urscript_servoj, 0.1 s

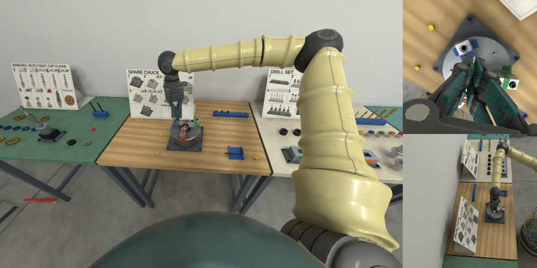R joints 116 33 72 106 -70 -81 66, 697 -47 1022, 0 0 -100, 3 -100 0, 3. Torso joints 575. Base. Head -15 45. Camera 129 -21 1426, 68 -18 -71, -26 -97 0
servoj([2.0258, 0.5735, 1.2558, 1.8459, -1.2240, -1.4224, 1.1593])
rq_move(249)
set_torso([0.575])
set_base([0.000, 0.000, 0.0000])
set_head([-0.2610, 0.7847])

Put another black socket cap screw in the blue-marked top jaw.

servoj([2.0236, 0.5736, 1.2521, 1.8470, -1.2272, -1.4177, 1.1596])
rq_move(255)
set_base([0.000, 0.000, -0.0001])
set_head([-0.2593, 0.7842])
